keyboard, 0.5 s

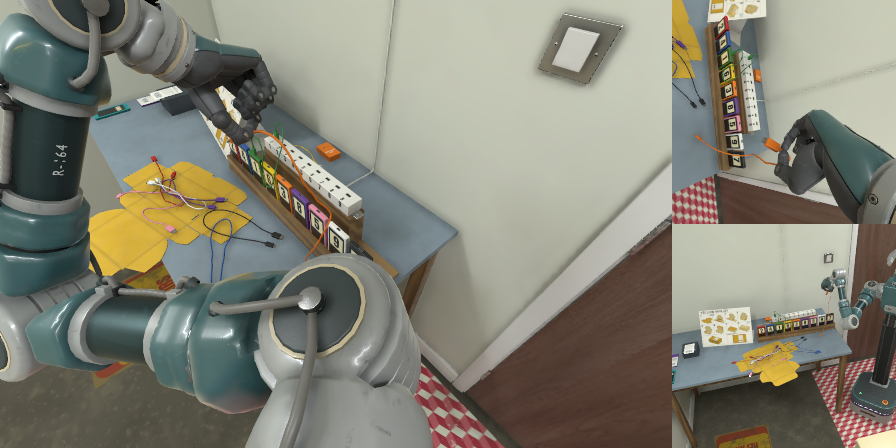R -107 230 368, 42 90 -5, 14 -1 99, 0, tips 18 38 106, 19 52 107, 7 43 70, -10 41 62, -22 40 56. Base. Head -85 48. Camera 1471, 0 74 67, 100 0 0

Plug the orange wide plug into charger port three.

> a76 r56 i1 q28 l8 thumb 0 3 -1 index 1 -1 0
